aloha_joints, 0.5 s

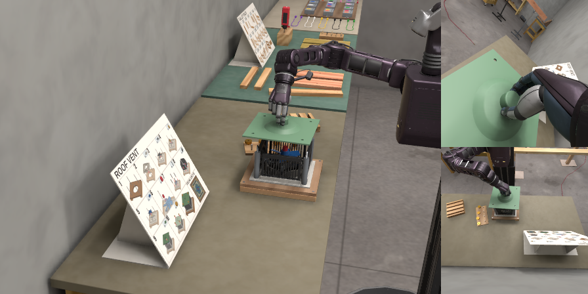R joints 95 22 -84 87 109 -64 -25, 491 70 226, 0 0 -100, 3 100 0, 29, tips 15 17 106, 18 59 106, 4 57 106, -8 34 55, -17 33 50. Torso joints 675. Base. Camera 264 1825 951, 22 -88 -43, -97 -25 2
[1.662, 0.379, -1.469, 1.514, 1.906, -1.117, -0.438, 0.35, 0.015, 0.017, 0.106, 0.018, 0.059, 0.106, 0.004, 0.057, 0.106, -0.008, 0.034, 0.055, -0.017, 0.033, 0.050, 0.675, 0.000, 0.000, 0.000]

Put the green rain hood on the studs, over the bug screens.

[1.613, 0.421, -1.476, 1.591, 1.880, -1.098, -0.476, 0.17, 0.015, 0.040, 0.100, 0.017, 0.050, 0.104, 0.004, 0.045, 0.102, -0.008, 0.034, 0.056, -0.017, 0.033, 0.050, 0.675, 0.000, 0.000, 0.000]
